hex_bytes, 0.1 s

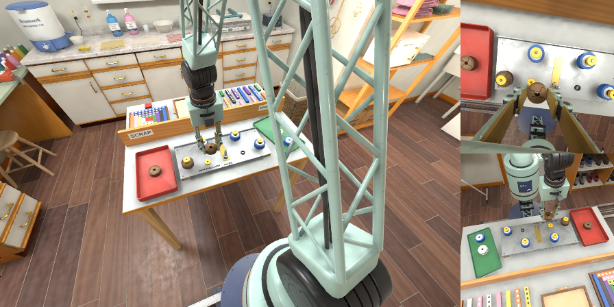R -89 588 541, 2 100 1, 94 -2 33, 52. Camera 707, 0 76 65, 100 0 0

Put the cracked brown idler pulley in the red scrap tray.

7E96EC7FF800800800C33
